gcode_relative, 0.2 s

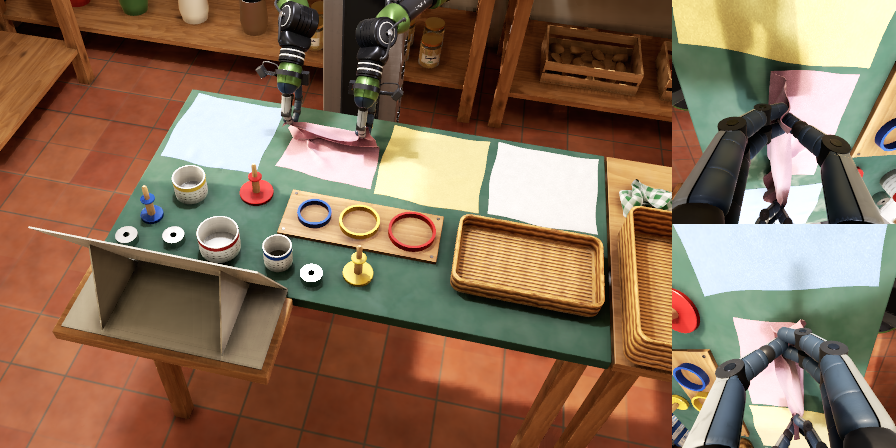R 415 -90 74, 15 0 -99, -99 0 -15, 0, tips 0 -4 144, 12 2 145, -12 4 146. L 410 93 64, 15 -1 -99, 99 0 15, 0, tips 0 3 145, 12 -4 146, -12 -3 146. Base. Camera 1642 294 1187, -63 -13 -76, -23 97 1

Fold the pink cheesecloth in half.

T1 G91 G1 X8.1 Y0.1 Z-5.1
T2 G91 G1 X7.0 Y0.0 Z-4.4
